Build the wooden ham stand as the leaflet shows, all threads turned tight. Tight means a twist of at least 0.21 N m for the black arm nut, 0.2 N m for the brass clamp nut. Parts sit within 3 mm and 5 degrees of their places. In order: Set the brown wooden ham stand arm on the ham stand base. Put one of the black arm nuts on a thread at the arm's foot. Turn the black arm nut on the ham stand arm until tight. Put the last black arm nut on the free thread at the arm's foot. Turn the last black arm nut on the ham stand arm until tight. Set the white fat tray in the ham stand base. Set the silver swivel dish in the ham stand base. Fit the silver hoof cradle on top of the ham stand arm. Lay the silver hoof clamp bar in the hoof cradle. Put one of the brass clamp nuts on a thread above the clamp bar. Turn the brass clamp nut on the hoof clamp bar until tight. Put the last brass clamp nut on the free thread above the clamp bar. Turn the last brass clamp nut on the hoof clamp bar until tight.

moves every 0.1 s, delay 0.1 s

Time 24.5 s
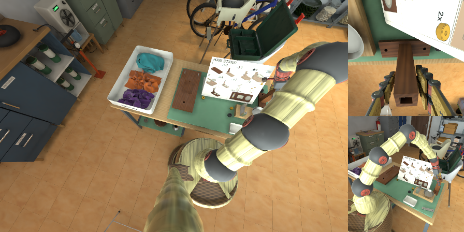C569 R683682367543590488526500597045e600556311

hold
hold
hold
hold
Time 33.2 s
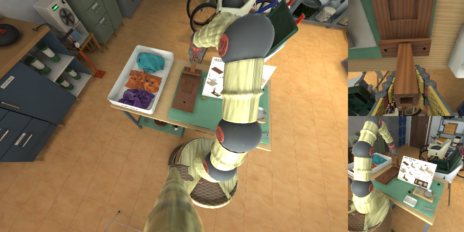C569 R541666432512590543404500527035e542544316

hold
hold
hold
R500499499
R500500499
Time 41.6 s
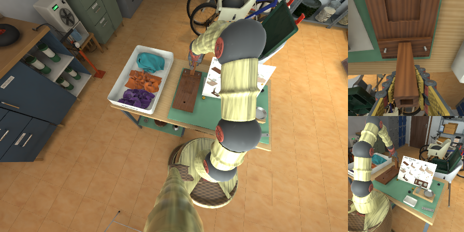C569 R541675433513588546404500527035e541548319

R501498498
hold
hold
hold
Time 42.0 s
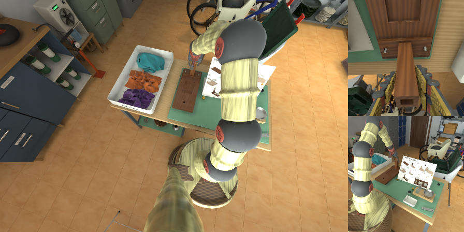C569 R541675433513588546404500527046e541548319

hold
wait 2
R499485492
R497471484
R495461480
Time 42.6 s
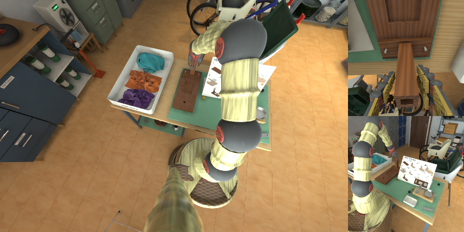C569 R541673431513588546404500527049e541546316

R495460478
R497460478
R503464477499501501497
R518474472499502501500
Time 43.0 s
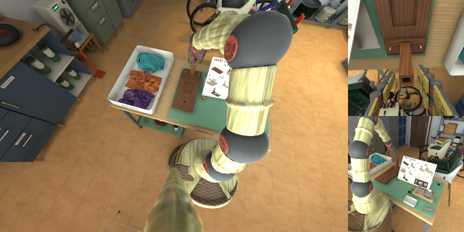C569 R539656423513588547404500527049e542536304

R533483467499502501500
R541488464499503502500
R544489465499504503500
R545492468498507504500
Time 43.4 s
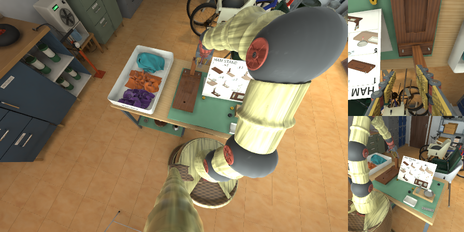C569 R550648410512588546405498530046e547529290

R546493472498510504500
R549495476498513505500
R551496479497515507500
R552497482497518508500
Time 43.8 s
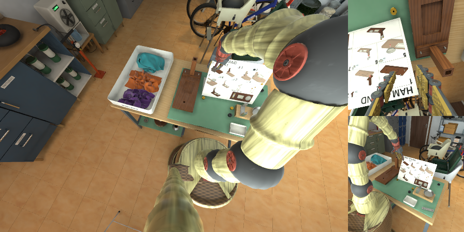C569 R570645398512590542410492543046e552525281

R553498484497520508500
R554499485496521509500
R554500486496522509500
R554499487496522509500
